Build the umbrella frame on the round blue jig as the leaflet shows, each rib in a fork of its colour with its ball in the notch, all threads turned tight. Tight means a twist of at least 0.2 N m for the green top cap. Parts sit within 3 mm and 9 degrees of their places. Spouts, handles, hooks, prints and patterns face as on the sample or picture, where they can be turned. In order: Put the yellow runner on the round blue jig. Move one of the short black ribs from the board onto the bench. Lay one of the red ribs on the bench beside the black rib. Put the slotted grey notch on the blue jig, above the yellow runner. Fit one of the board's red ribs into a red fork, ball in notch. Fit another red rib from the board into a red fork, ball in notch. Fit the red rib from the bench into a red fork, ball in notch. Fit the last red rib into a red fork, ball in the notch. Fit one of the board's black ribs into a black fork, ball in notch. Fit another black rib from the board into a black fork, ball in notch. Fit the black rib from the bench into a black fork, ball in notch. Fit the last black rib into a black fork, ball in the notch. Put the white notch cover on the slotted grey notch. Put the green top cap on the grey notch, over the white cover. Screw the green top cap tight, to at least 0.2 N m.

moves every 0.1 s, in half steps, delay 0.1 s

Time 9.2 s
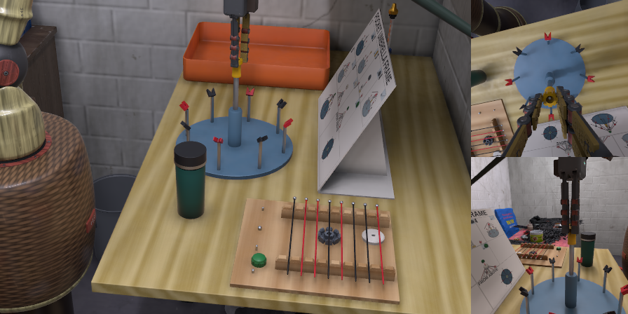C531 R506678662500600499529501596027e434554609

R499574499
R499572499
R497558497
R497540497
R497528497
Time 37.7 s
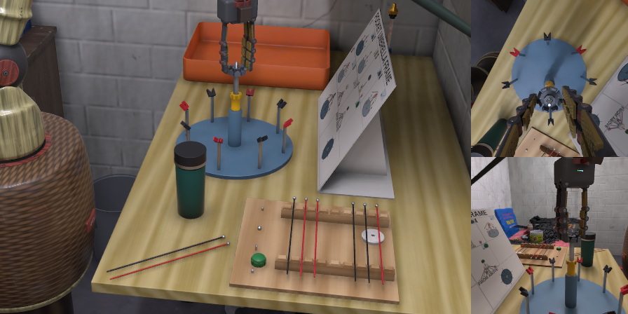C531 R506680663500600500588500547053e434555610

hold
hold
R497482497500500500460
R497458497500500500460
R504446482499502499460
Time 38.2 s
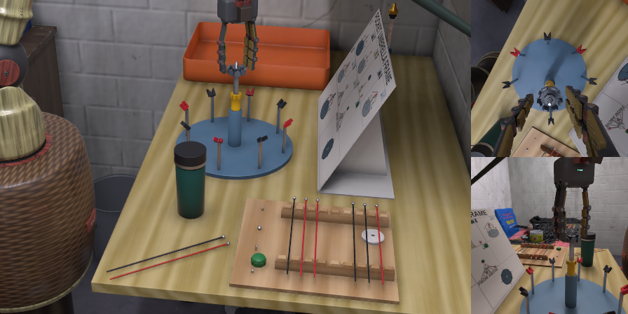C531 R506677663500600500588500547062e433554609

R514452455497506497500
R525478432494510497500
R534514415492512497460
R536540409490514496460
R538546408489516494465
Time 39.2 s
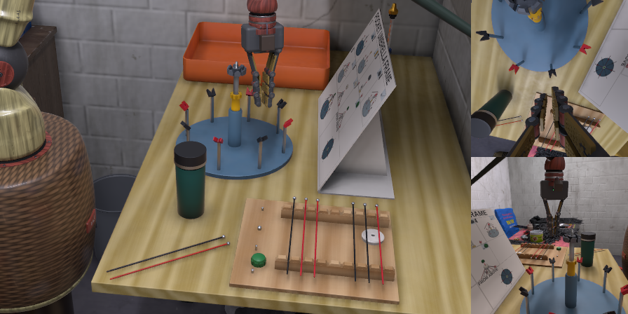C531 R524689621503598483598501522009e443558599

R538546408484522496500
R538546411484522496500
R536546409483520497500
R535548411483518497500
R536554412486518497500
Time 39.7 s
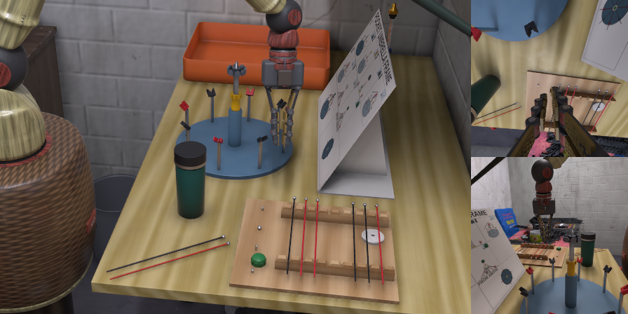C531 R534702597500595469600501503009e456568595

R534558415487518499500
R534562418487516499500
R531562423489512497500
R528560432490510499500
R520552446493508499500
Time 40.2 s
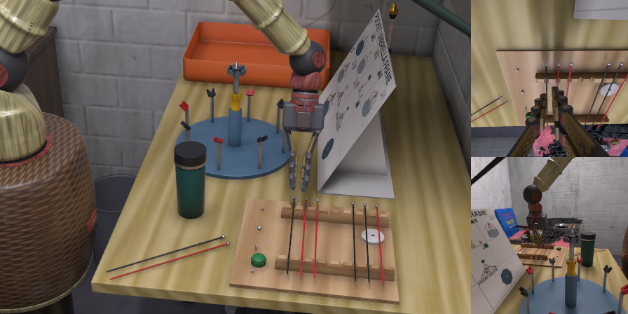C531 R543719577495591460599501489009e470584589

R514538460
R508522477
hold
hold
hold
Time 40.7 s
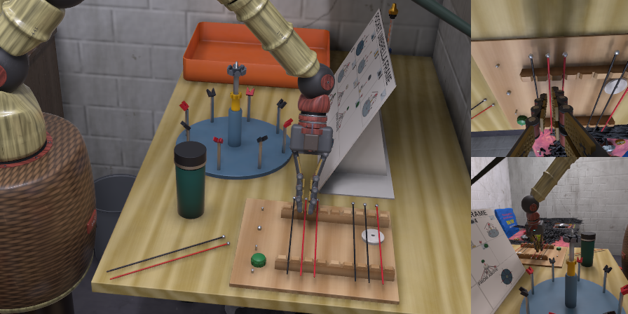C531 R546725571495591458599500487009e473589587

R497498497
hold
hold
hold
R497498497
hold
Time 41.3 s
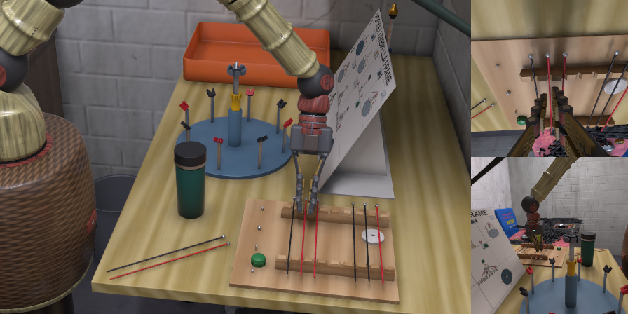C531 R546725571495591458599500487009e473589587

hold
R499496499
R499498499
R499508493
R499520490
R497522492
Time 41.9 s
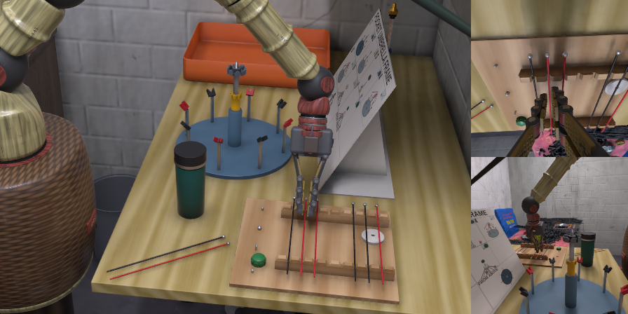C531 R546728570495591458599500487009e474591587

R499514496
R499510499
R497510500
R496506499
hold
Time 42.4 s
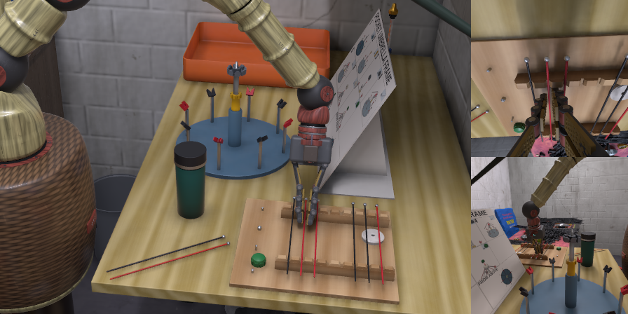C531 R546732570495591458599500487009e476593587

hold
R499496499500502500491
hold
R499496499500500500500
hold
hold
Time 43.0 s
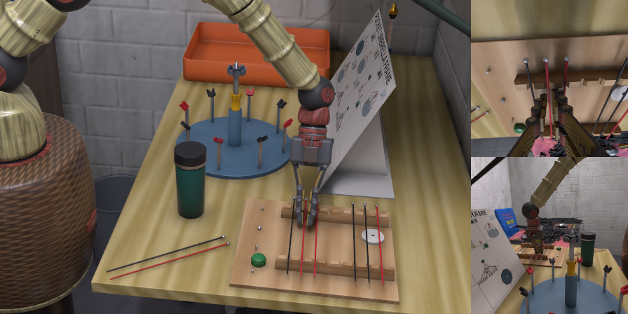C531 R546732570494591458599500487004e476594587

hold
hold
hold
hold
hold
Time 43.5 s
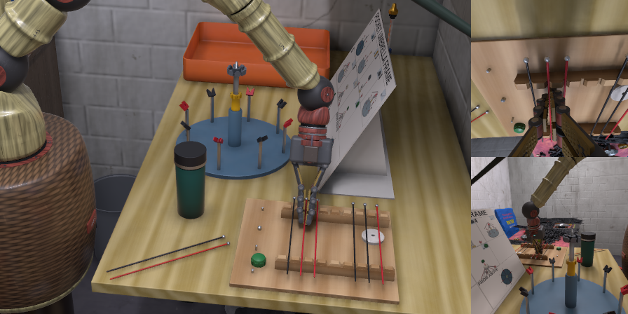C531 R546732570494591458599500487001e476594587

hold
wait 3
R497496500
hold
hold
hold
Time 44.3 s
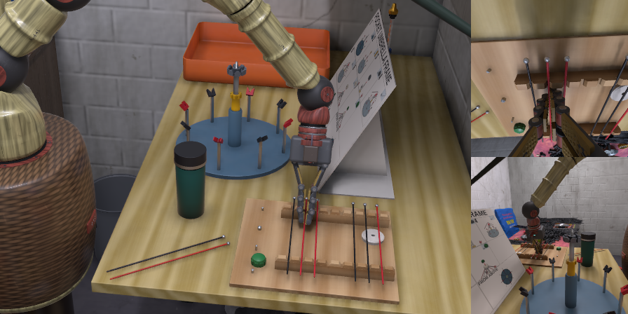C531 R546732570494591458599500487001e476594587

R497470500
R493444504503500500500
R480426523510502499500
R465426544516504499500
R454434564520504497500
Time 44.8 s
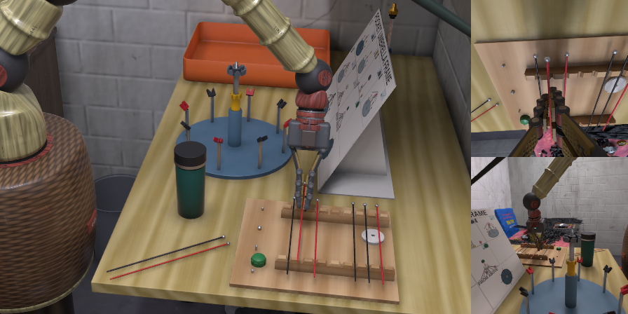C531 R542719575495593464599499486001e469582587

R445448578525506497500
R441458585528506497500
R442460587531508497500
R444462585533508496500
R444462585535508496500
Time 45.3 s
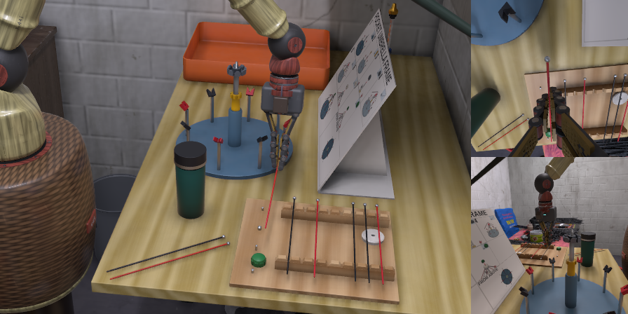C531 R528707597499599488598499480001e454566588

R442460587534506494500
R444460588534506494500
R445460589533506496500
R445460589531506494500
R448458589528506494500
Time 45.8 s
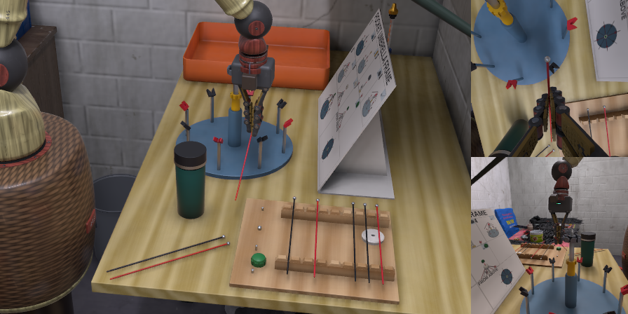C531 R514697621505599516597499474001e438555588

R448456586525506494500
R449462582521504496500
R455470574517504497500
R466488557513502499500
R478502537
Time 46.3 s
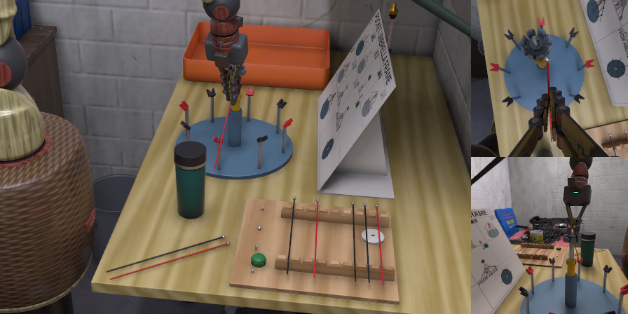C531 R502690641510595531596499471001e426550590

R487506516
R496500504503500500500
hold
hold
hold
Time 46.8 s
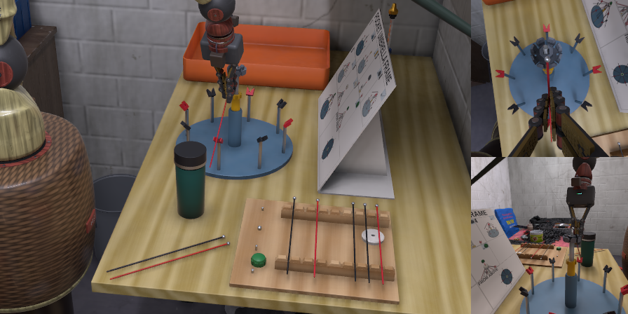C531 R501691643510594533596500470001e426550591

hold
R497504500
R499510501
R499514501
R497514500
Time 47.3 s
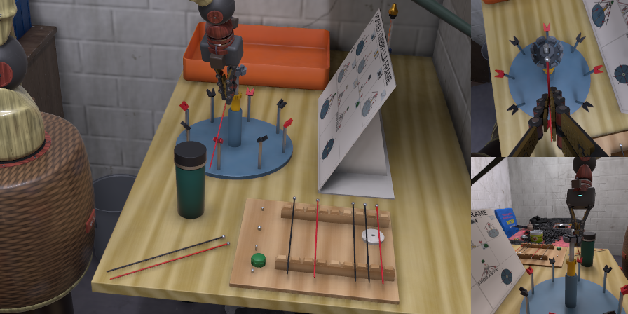C531 R501693644510594533596500471001e428552592

R497516500
R497514500
R499508499
R497500497
hold
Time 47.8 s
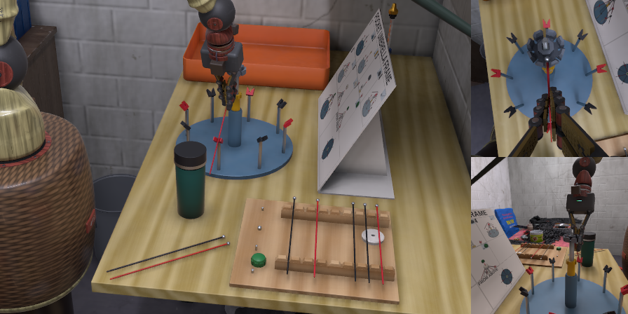C531 R501697644510594533595500470001e429553593

R496496499499498499500
hold
hold
R497496497500500500510
hold
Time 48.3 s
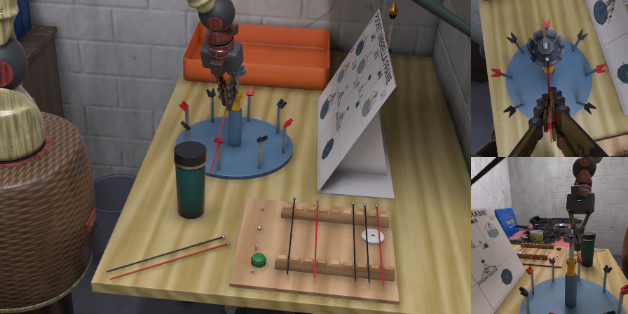C531 R501697644510594532596500470001e429553593

hold
hold
hold
hold
R499492499
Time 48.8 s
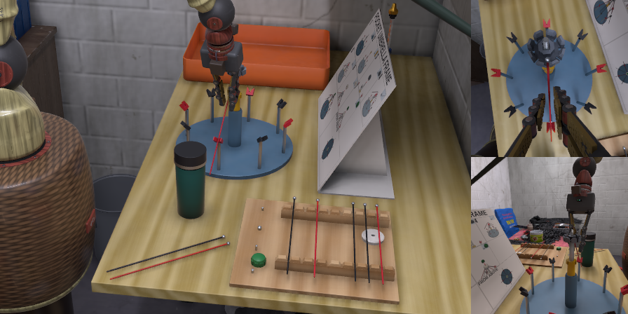C531 R501697644510594532596500471016e429553593

R497474494
R496452487500500500497
R504440470497498500500
R517444455493498501500
R538476436484498504500
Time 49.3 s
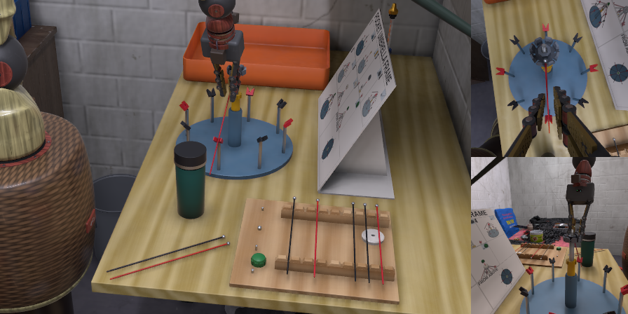C531 R502686639510595531596499471015e424548589

R555510422479496507500
R563532416475494509500
R562534415473494507500
R559532415469494506500
R556532415466494506500
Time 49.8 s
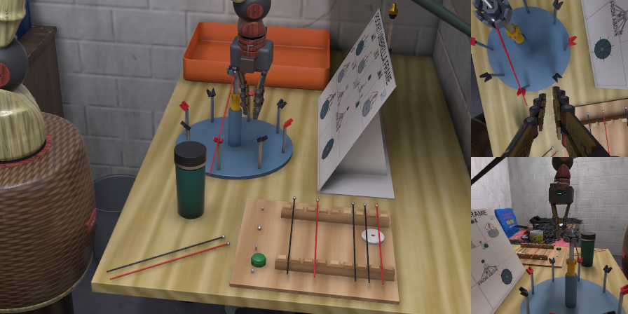C531 R518692618502600509597501476013e440554589

R558534416466494506500
R559536415465494507500
R562536415463494506500
R560538416465494504500
R555544419467494504500
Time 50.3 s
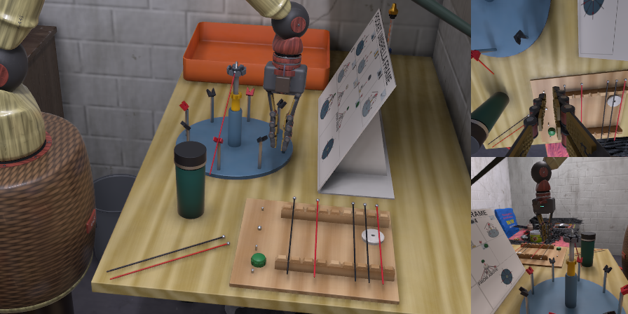C531 R535702596495598479598501482013e458568591

R553548421469494503500
R551556423470494502500
R549560428473494502500
R542562435476496502500
R535558445482496501500
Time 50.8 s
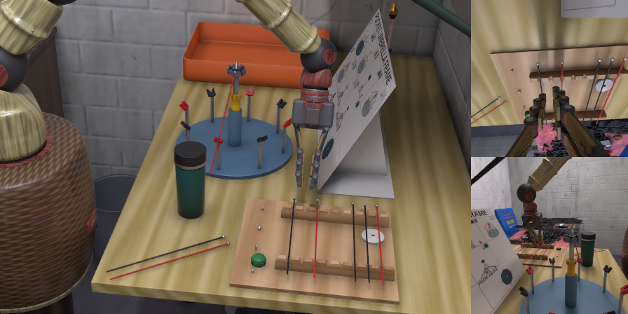C531 R549717577493589456599501486013e473587591

R525548457489496500500
R515532470494498497500
R506514483
hold
R499498499
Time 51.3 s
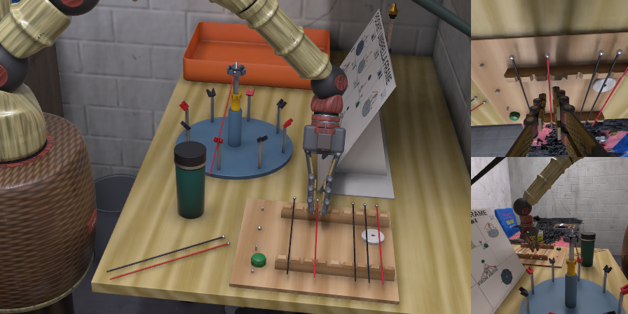C531 R553725570493587451599500487013e478595590

hold
hold
hold
R497510494
R497524492
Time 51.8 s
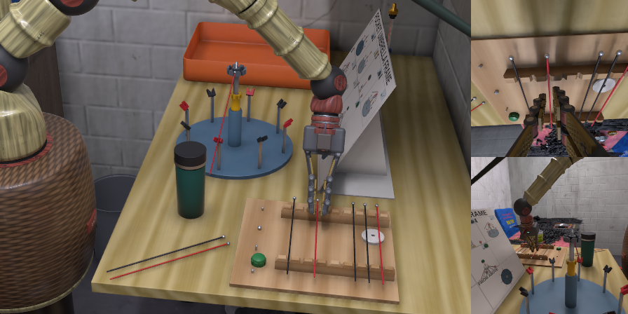C531 R553726570494587451599500487013e478596590

R496530493
R499522496
R497512497
R496500499500500500500
R496496499
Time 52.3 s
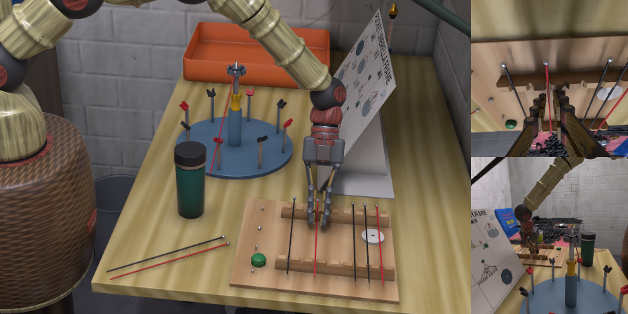C531 R553732569493587451599500487013e480600589

R496496499500500500487
hold
hold
hold
R499496499
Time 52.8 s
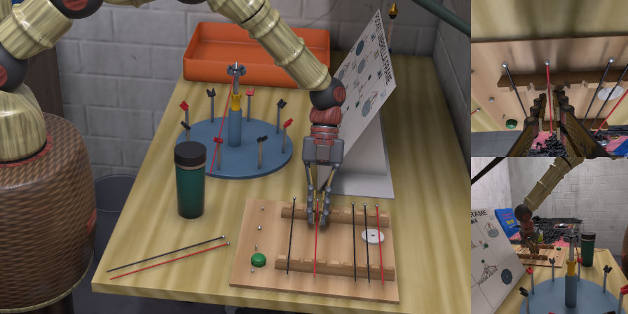C531 R553732569493587451599500487006e480600589

hold
hold
hold
hold
hold
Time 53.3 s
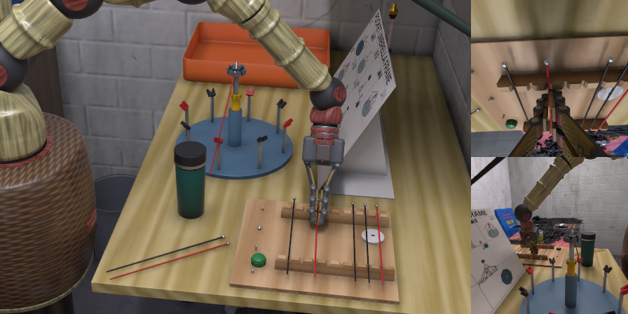C531 R553732569493587451599500487002e480600589

hold
hold
R499468499500498500500
R494440503501492499500
R483416517507472499500
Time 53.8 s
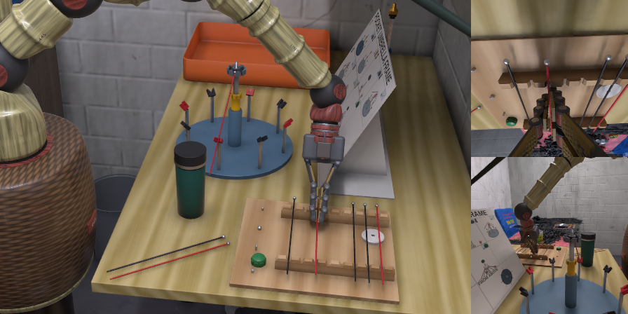C531 R553726570495587451599500490001e477595589

R463412531513454501500
R445416544516442501500
R430432548517438506500
R427446548516436507500
R430450548516436510500
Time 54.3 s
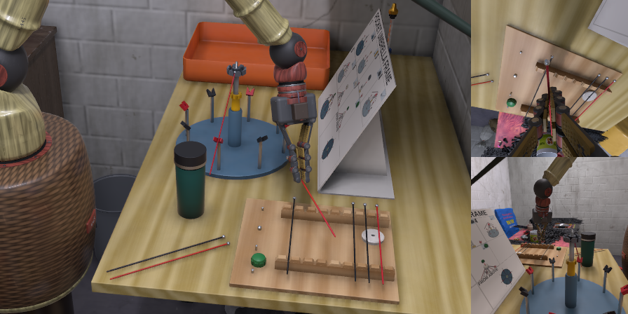C531 R538707581516593466591499541001e455567588

R431454553516436513500
R437456558514436514500
R444458562511438514500
R449458568511438514500
R456458575511436517500
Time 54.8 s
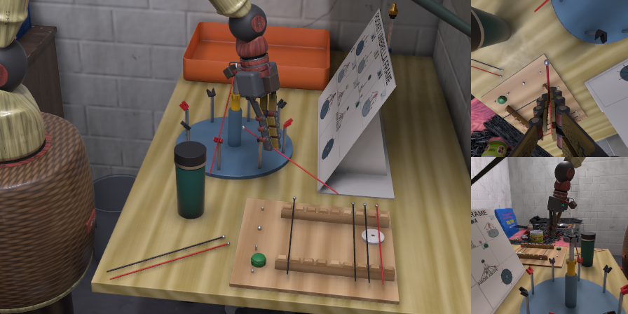C531 R522695597520597487553500585001e438552587

R465458581507434518500
R474458586506434520500
R482458592504436518500
R489458596503436520500
R493458600501436518500
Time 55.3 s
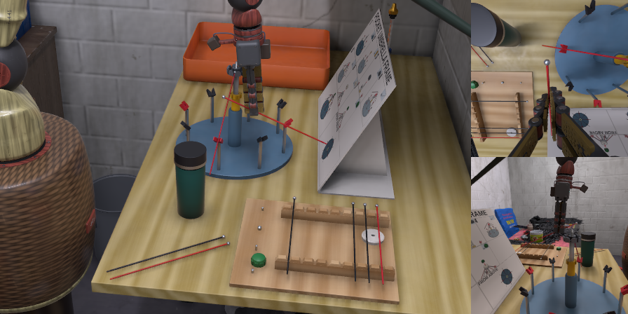C531 R516685621507600499496501600001e435549592

R500458605499436518500
R505458606497436517500
R508458606494436517500
R508460606493438516500
R503470610492440514500
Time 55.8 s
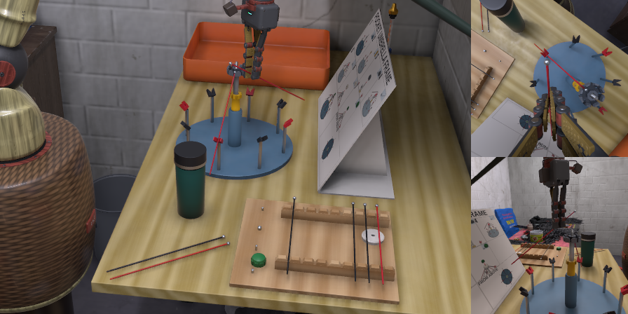C531 R517674649492600494441500581001e441556606

R498484610492442511500
R491512606490444510500
R485538598490446507500
R481562576490452504500
R476570555492460503500
